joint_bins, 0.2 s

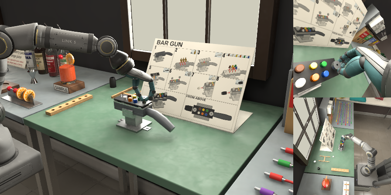R joints 52 17 8 86 -10 40 12, 432 -376 904, 1 -1 -100, 62 -79 2, 7, tips 7 31 103, 20 55 106, 6 47 104. Torso joints 365. Base. Camera -295 -983 1284, 72 59 -37, 62 -78 -5

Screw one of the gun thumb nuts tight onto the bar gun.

128 128 128 128 128 128 128 106 129 121 128 128 132 128 128 133 128 128 128 128 128
